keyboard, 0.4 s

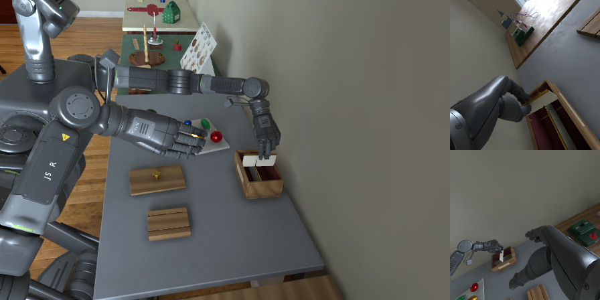R -74 385 607, 31 55 78, 92 4 -40, 96, tips 15 -12 123, 21 106 124, 4 106 125, -13 107 122, -28 104 102. L 175 646 882, 17 98 -1, -19 5 98, 0, tips 15 -39 124, 24 -50 126, 7 -53 125, -10 -42 56, -22 -42 51. Base. Camera 782, 4 58 81, 100 -7 0

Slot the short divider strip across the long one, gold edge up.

L> d7 f3 w5
